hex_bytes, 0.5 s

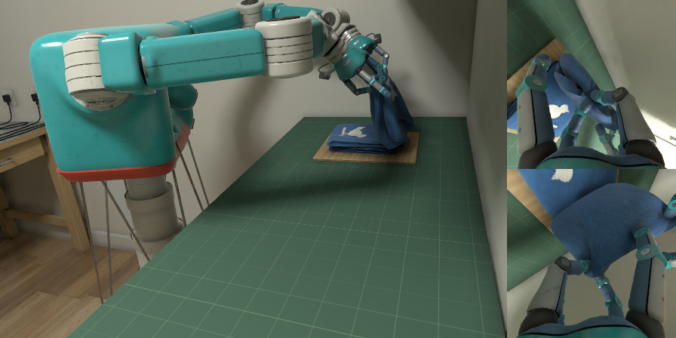R 284 207 974, 71 70 4, 70 -71 -2, 1, tips 0 -7 118, 75 0 121, 0 7 119, -76 0 121. L 332 203 1101, 48 71 -52, 81 -59 -6, 0, tips 0 8 120, 75 0 121, 0 -5 118, -76 0 122. Base. Camera 393, -4 37 93, 99 11 0

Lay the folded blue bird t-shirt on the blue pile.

84C7287F781F7FB7FDFFF80080080080080080080080080080080080084671A7E282080581BFFF800800800800800800800800800800800800800800800
